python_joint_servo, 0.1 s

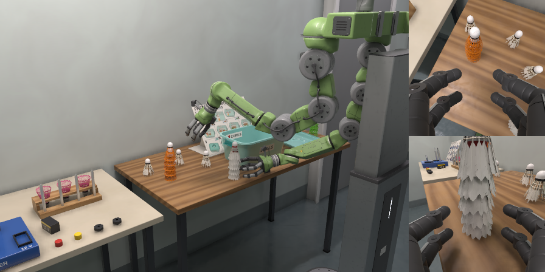R joints -32 5 -5 63 127 -35 -28, 468 173 48, 51 84 -19, 86 -52 0, 72, tips 18 -44 147, 18 44 147, -18 44 146, -18 -44 147. L joints 23 -13 57 77 148 107 -128, 562 396 252, 50 17 -85, 33 -94 0, 42, tips 19 29 146, 18 -29 147, -18 -29 146, -18 29 147. Torso joints 818. Base. Camera -712 1392 791, 73 -60 -32, -64 -77 -1
right.servo_j([-0.551, 0.088, -0.096, 1.101, 2.213, -0.618, -0.486])
right.gripper.move(0.072)
right.move_thumb(0.018, -0.044, 0.147)
right.move_index(0.018, 0.044, 0.147)
right.move_middle(-0.018, 0.044, 0.146)
right.move_ring(-0.018, -0.044, 0.147)
left.servo_j([0.409, -0.226, 0.989, 1.335, 2.588, 1.869, -2.229])
left.gripper.move(0.042)
left.move_thumb(0.019, 0.029, 0.146)
left.move_index(0.018, -0.029, 0.147)
left.move_middle(-0.018, -0.029, 0.146)
left.move_ring(-0.018, 0.029, 0.147)
torso.move(0.818)
base.move(0.000, 0.000, 0.000)

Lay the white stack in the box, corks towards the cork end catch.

right.servo_j([-0.581, 0.201, -0.137, 0.961, 2.347, -0.630, -0.620])
left.servo_j([0.410, -0.227, 0.990, 1.337, 2.588, 1.869, -2.230])
left.move_middle(-0.018, -0.028, 0.146)
left.move_ring(-0.018, 0.029, 0.146)
